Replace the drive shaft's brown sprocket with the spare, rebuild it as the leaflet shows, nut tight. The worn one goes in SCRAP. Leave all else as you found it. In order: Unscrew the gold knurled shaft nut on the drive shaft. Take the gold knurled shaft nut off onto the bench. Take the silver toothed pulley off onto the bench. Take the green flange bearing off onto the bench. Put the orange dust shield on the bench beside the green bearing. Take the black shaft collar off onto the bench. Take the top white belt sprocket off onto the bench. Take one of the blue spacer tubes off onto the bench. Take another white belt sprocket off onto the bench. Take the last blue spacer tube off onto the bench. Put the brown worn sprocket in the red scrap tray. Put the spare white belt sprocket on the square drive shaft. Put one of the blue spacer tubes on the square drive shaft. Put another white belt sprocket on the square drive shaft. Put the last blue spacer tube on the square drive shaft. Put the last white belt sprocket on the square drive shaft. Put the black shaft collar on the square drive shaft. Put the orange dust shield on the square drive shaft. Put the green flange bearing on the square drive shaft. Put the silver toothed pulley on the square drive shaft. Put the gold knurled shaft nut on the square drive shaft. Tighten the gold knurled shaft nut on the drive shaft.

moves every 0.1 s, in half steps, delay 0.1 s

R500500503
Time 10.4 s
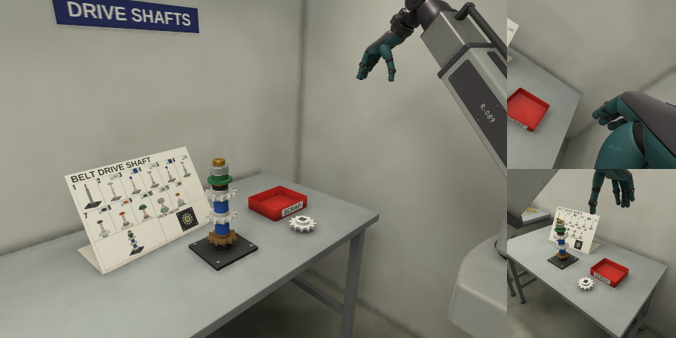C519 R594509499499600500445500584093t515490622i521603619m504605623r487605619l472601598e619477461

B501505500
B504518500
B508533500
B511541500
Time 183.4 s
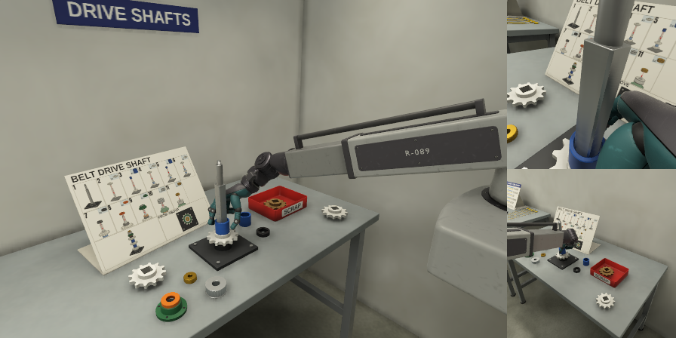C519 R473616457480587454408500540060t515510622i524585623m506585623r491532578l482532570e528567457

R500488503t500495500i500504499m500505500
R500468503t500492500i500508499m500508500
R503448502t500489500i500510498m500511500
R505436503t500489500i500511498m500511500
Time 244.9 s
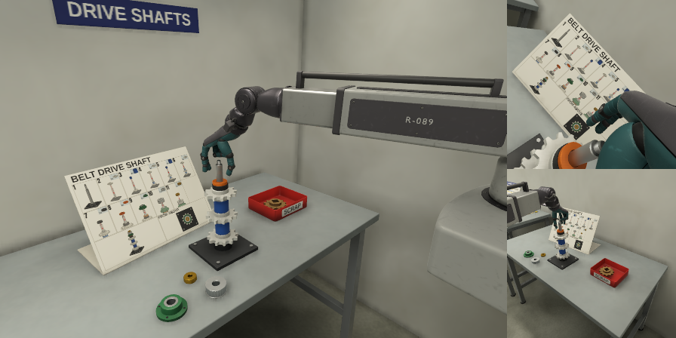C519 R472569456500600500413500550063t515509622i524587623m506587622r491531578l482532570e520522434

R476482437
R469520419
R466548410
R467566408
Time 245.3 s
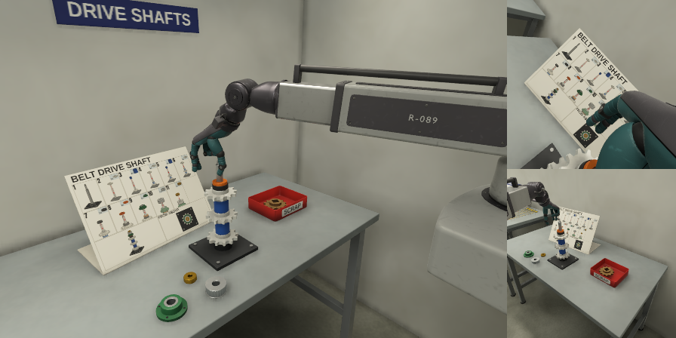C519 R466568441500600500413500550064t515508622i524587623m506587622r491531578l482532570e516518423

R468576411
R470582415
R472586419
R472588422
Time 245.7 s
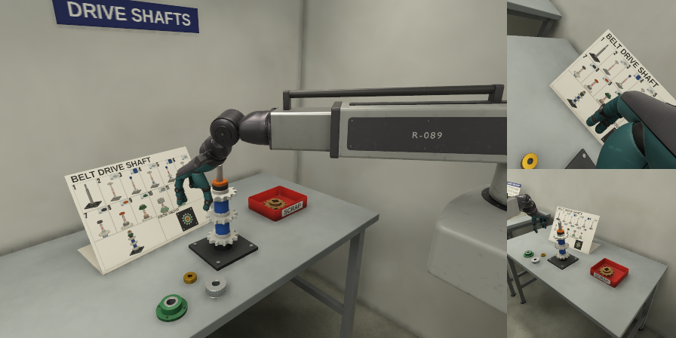C519 R459584421500600501413500550064t515508622i524587623m506587622r491531578l482532570e510531406

R473590424
R473592427
R474592430
R476590434
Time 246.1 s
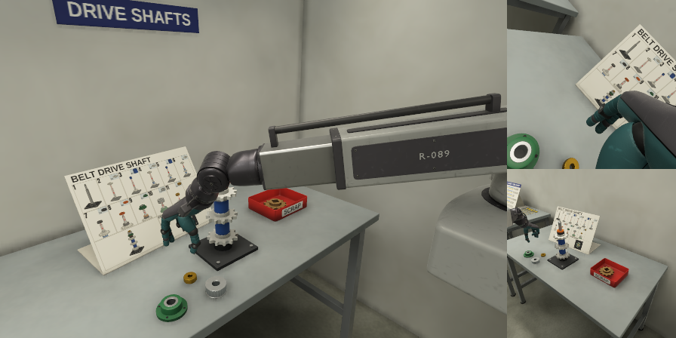C519 R453604405501600500413500550064t515508622i524587623m506587622r491531578l482532570e504547392

R480584442
R487566459
R493548475
R497524490
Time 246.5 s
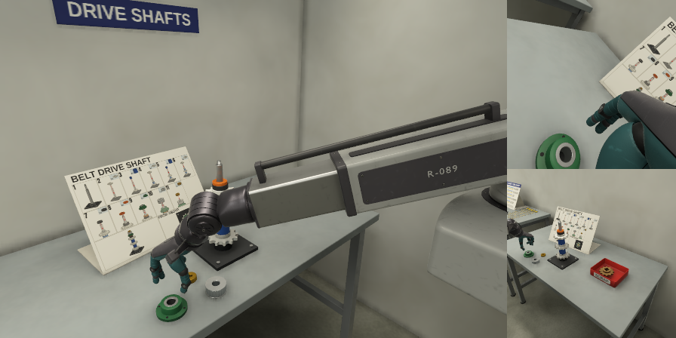C519 R449620393500600500413500550064t515508622i524587623m506587622r491531578l482532570e499562382

R498508499
hold
R500498503
hold
hold
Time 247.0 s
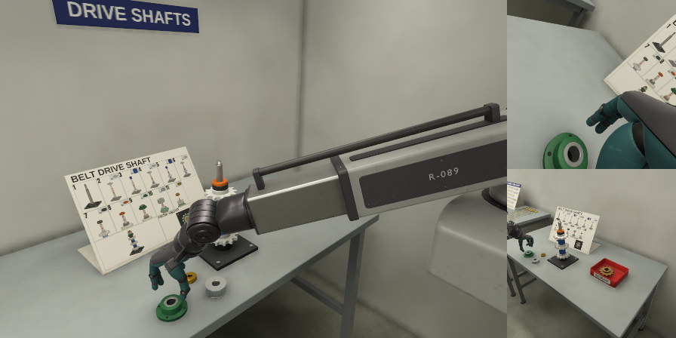C519 R449623392500600500413500550064t515508622i524587623m506587622r491531578l482532570e499565381

hold
R499498502
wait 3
R500514503
R502528501
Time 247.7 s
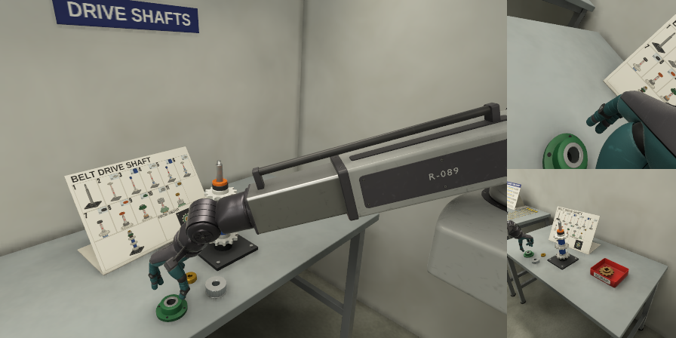C519 R449623392500600500413500550064t515508622i524587623m506587622r491531578l482532570e499565381

R502536501
R502536501
R500530503
R500524503
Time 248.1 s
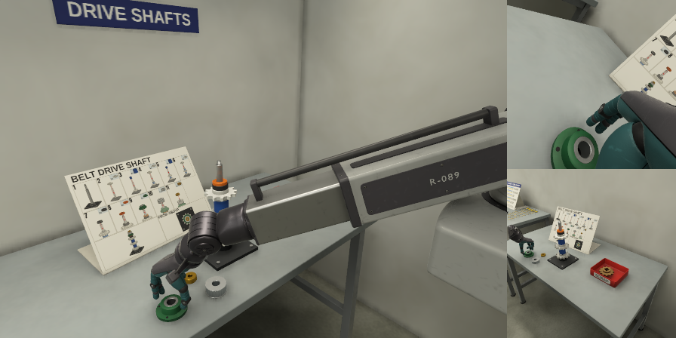C519 R449630392500600500413500550064t515508622i524587623m506587622r491531578l482532570e498571381

R500514503
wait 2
Rt500501500i500498500m500498500
Rt500504500i500495500m500495500
Ri500495500
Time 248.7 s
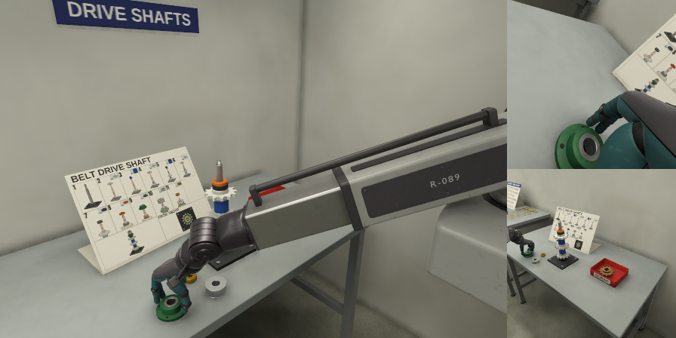C519 R449633392500600500413500550062t515509622i524586623m506586622r491531578l482532570e498574381

Rt500504500i500495500m500495500
R502500501i500495500m500495500
Rt500502500i500495500
R500500503t500502500i500495500m500496500
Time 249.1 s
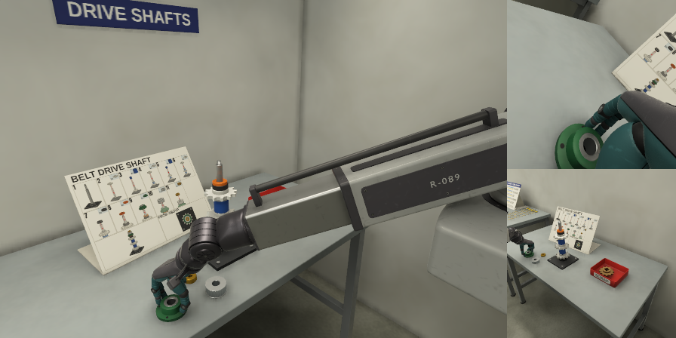C519 R449633392500600500413500550052t515513622i524580623m506580623r491531578l482532570e498574381

Rt500503500i499500500m500501500
Rt500504500
Ri500501500
Rt500503500
Rt500499500
Rt500507499i500496500m500496500r500499498
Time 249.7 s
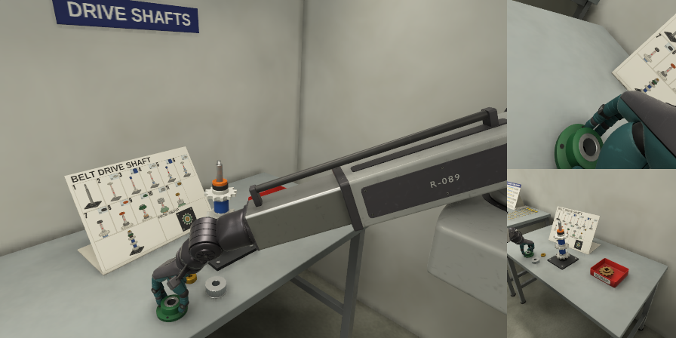C519 R449633392500600500413500550048t515517622i524579623m506581623r491531578l482532570e498574381

Rt501515497i499492500m500492499r500499496l501499497
R500496503t501522494i499488499m500489498l502499496
R500476503r500499496
R501450506t501522494i499487498m500488497r500499496l502500496
R508420523t502522494r500499496l501499496
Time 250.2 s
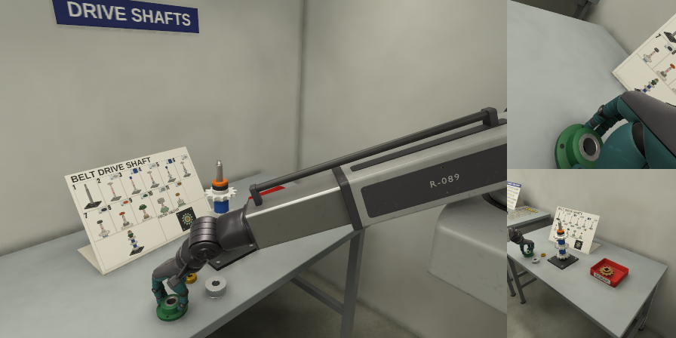C519 R449631392500600500413500550043t515520622i524577623m506578623r491530575l483531566e499572381

R515398540r500499496l501499496
R521388557r500499496l501499496
R525388565r500499496
R526392570r500499496l500500498
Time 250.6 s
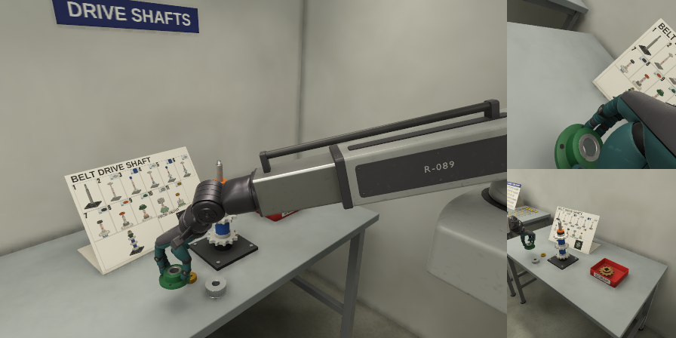C519 R452611400500600500413500550043t515519622i524577623m506578623r492529571l484530561e502556387

R527392573r500499496l500501498
R527394576
R529396577r500500496l500501499
R530398578
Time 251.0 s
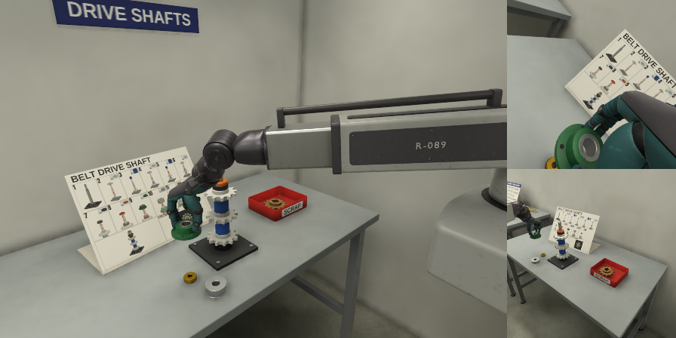C519 R458589415500600500413500550043t515519622i524576623m506578623r492528567l483530558e508536399

R531400581
R530402582
R532404586
R534410590
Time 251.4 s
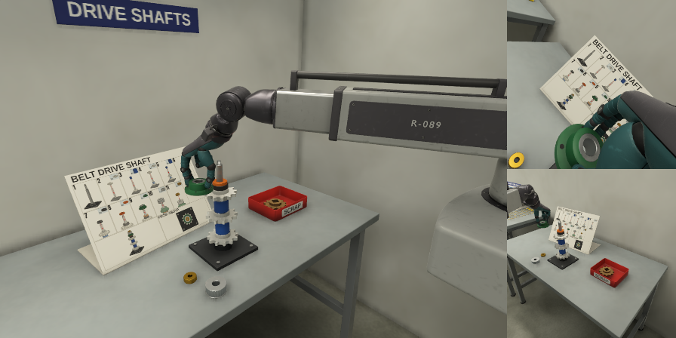C519 R464567431500600500413500550043t515519622i524576623m506578623r492528565l483531557e514519413

R534420590
R531446584r500501498l501500500
R526476570
R518508547
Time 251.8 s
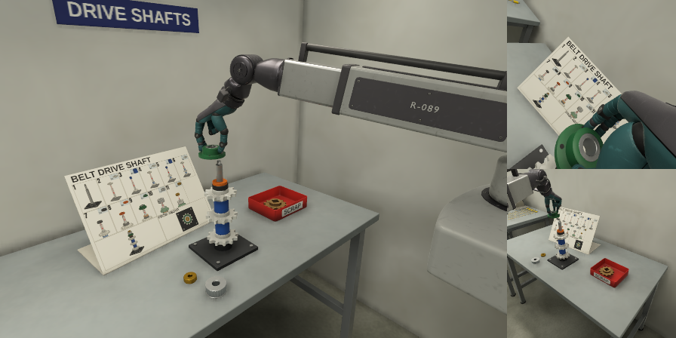C519 R471552450500600500413500550043t515519622i524576623m506578623r492528565l483531557e519506429

R510528524
R505524511
R502508504
hold
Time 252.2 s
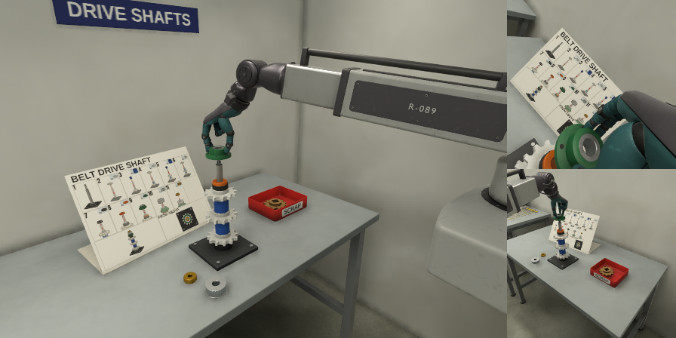C519 R473556456500600500413500550043t515519622i524576623m506578623r492529565l483531556e521509434

hold
hold
R502508501
R502520501
R502524501
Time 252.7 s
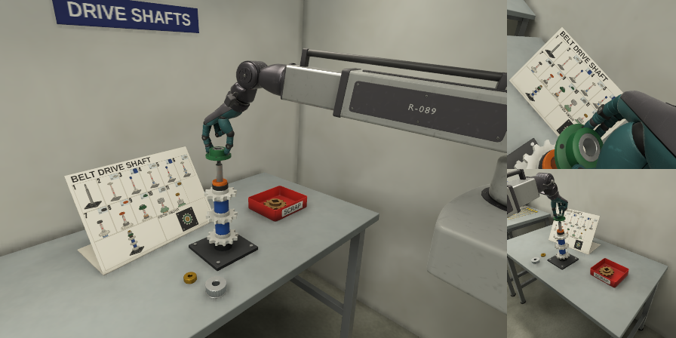C519 R473556456500600500413500550043t515519622i524576623m506578623r492529565l483531556e521510434

R502522501
R502520501
R502518501
hold
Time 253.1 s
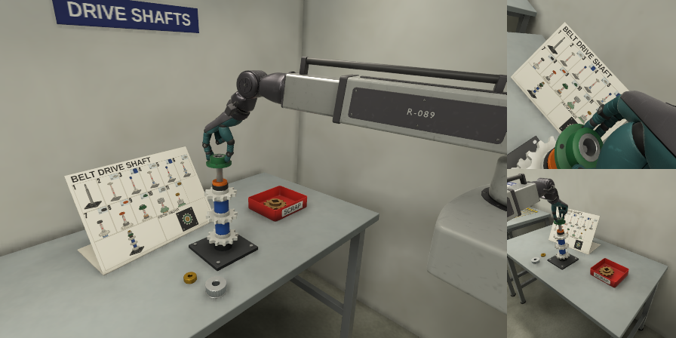C519 R473562456500600500413500550043t515519622i524576623m506578623r492529565l483531556e521514434

hold
hold
R500514503
R500532503
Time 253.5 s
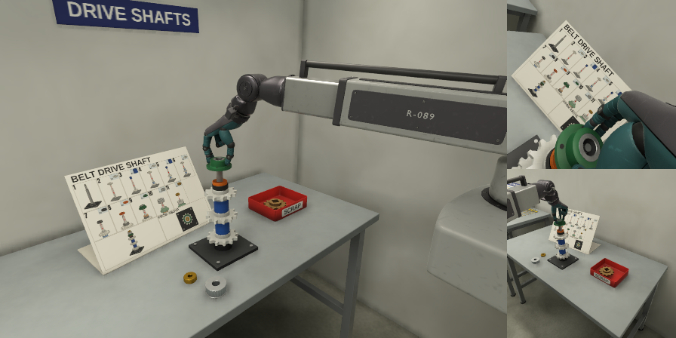C519 R473563456500600500413500550043t515519622i524576623m506578623r492529565l483531556e521515433

R502536501
R502532501
R502526501t503523494r500500498
R502522501
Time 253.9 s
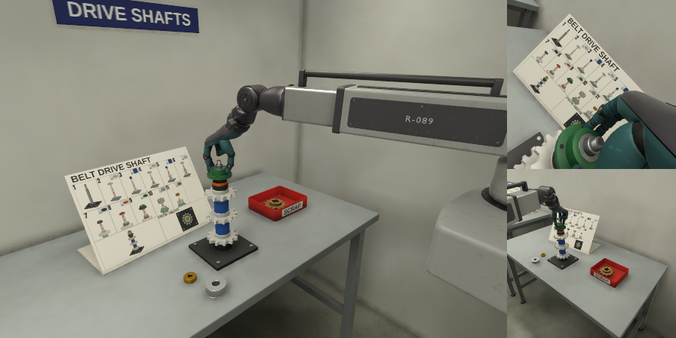C519 R473571456500600500413500550043t515519622i524576623m506578623r492529565l483531556e521522433

hold
R500500503
hold
hold
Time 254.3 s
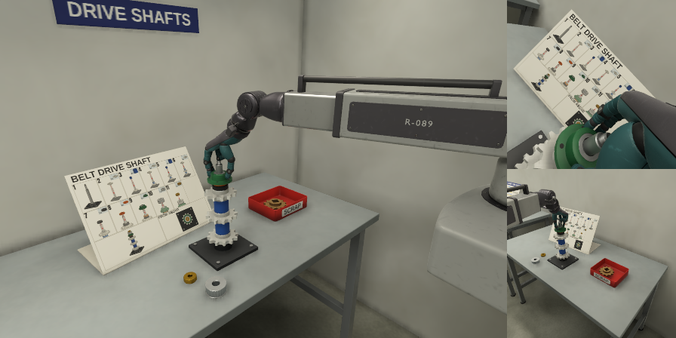C519 R473574456500600500413500550043t516519622i524577623m506577622r492529564l483531556e521524433

R502502501t501518496i498491499m500492498
Rt500506499i499497500m500497500r500500499
R502500501t500499500i500501500m500501500r500500501
R500500503r499500500
Rt500499500m500501500r500500499
Rt500499500i500501500r500500499
Rt500497500i500503500m500503500
Rt500492500i500507500m500506500r500500503l500499503
Rt500491500i500508500m500508500r499501506l499500508
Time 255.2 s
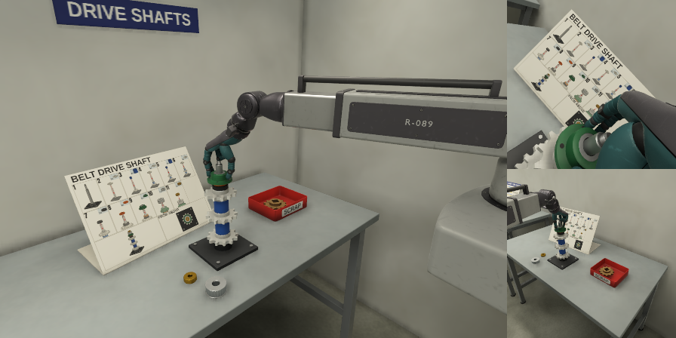C519 R473574456500600500413500550050t516515622i524580623m506581623r492529565l483531556e521524433

Rt499494500l499500507
Rm500502500l499502510
Ri499500500r500501503
Rr500501503
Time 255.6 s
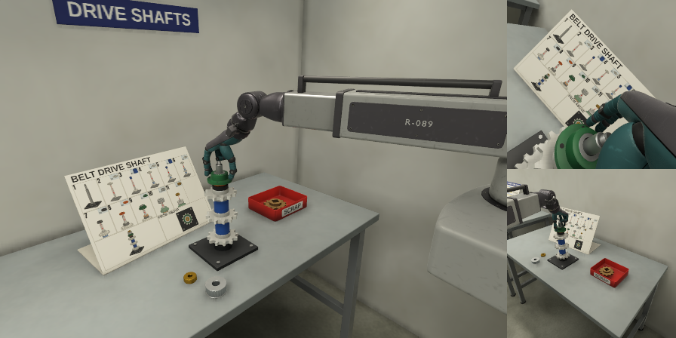C519 R473574456500600500413500550064t515508622i524587623m506587623r492530572l482531565e521524433

Rr500501503l501501504
Rr500501503
Rr500501503
hold
R502496501t500499500i500502500m500502500
R502478501t500498500
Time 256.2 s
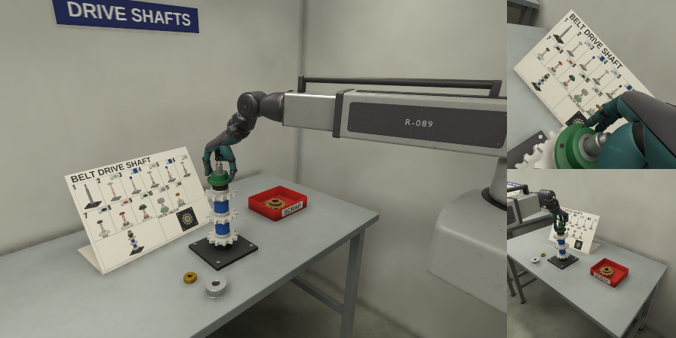C519 R473574456500600500413500550064t515508622i523587623m506587623r492532578l482532570e521524433

R502456501
R500444493
R501444478
R501468447
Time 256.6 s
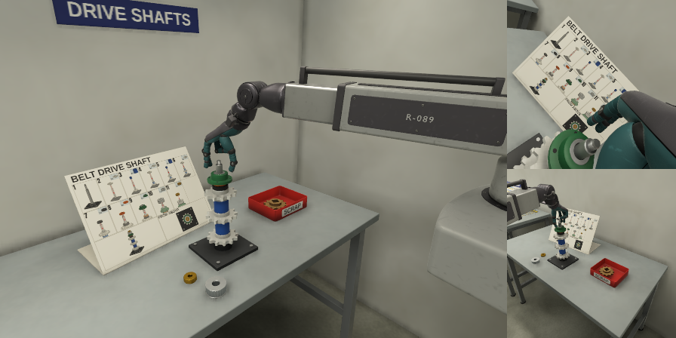C519 R473566455500600500413500550067t515506622i524589623m506589623r492532578l482532570e521518433

R500500417
R500534400
R503558396
R502576404
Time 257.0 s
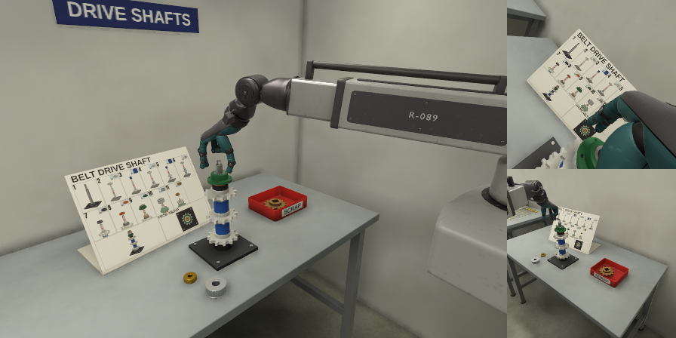C519 R473565439500600501413500550068t515506622i524589623m506589623r492532578l482532570e522517419

R501590412
R499600426
R501608437
R501614450
